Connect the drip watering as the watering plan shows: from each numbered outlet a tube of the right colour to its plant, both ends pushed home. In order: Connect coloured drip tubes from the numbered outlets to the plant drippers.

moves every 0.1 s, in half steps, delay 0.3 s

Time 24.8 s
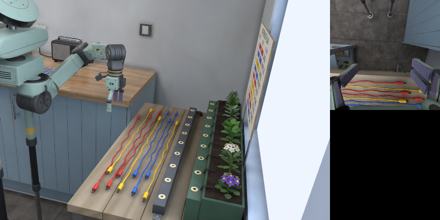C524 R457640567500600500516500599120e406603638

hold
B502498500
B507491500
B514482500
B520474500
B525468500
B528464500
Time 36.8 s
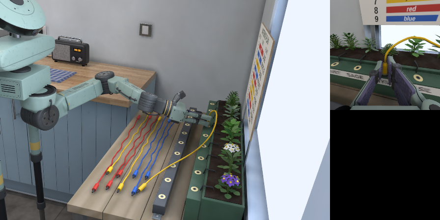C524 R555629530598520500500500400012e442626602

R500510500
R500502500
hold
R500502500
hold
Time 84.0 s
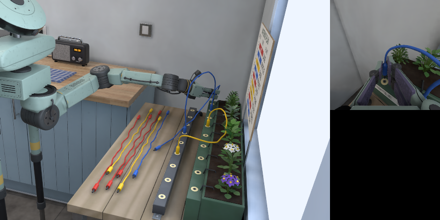C524 R571623592589526538539500408011e435620605

hold
R500508500
R497516499
R498518501
R500516500
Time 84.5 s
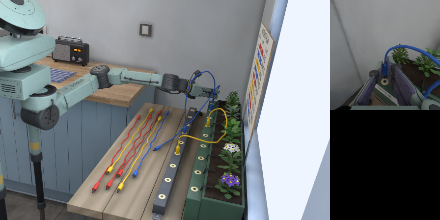C524 R571623592589526538539500408011e435620605

R496514499
R492514496
R491516499
R491520499
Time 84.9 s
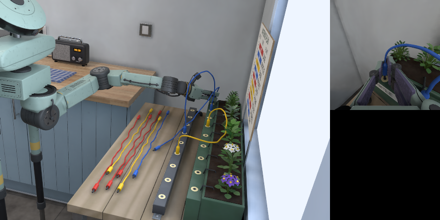C524 R571626592589526538539500408011e435622606

R494522500501500502500
R496522501500500500500
R496526501500498500500
R498526501500498500500
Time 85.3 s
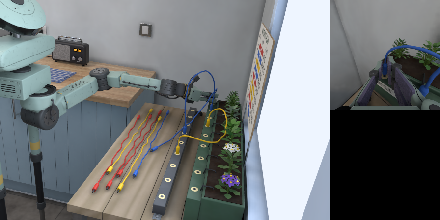C524 R570628591590524537539500408011e434624607

R499526503
R501520502
R501520502
hold
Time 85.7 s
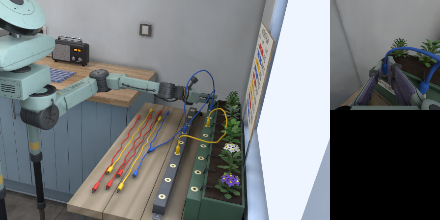C524 R569629591590520538539500408011e434627608

R501512502
R501504502
R501502502
hold
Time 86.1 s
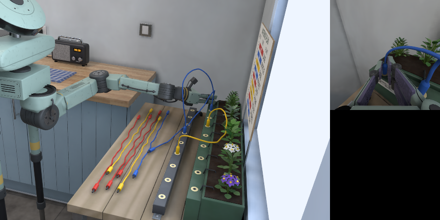C524 R569629591590520538539500408011e434627608

hold
hold
hold
hold
